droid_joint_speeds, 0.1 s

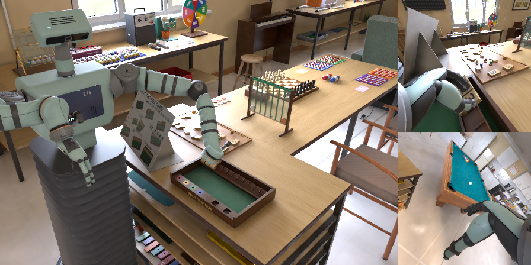R joints 94 75 -71 129 101 -95 107, 434 -174 381, 0 0 -100, 100 0 0, 81, tips 13 -10 103, 20 89 104, 5 90 105. L joints 62 63 -96 82 -143 125 4, 341 487 88, 0 64 -77, 100 0 0, 28, tips 13 -19 104, 20 -60 105, 6 -60 106. Torso joints 335. Base. Camera 1229 -469 973, -63 60 -50, 69 73 1

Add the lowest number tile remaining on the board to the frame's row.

[0.01, 0.00, 0.00, 0.01, 0.01, -0.01, 0.02, 0.00, 0.000, 0.000, 0.000, 0.000, 0.000, 0.000, 0.000, 0.000, 0.000, -0.28, 0.69, 0.43, 0.63, 0.19, -0.25, 0.54, 0.56, 0.000, 0.000, 0.000, 0.000, 0.000, 0.000, 0.000, 0.000, 0.000, 0.000, 0.000, 0.000, 0.00]
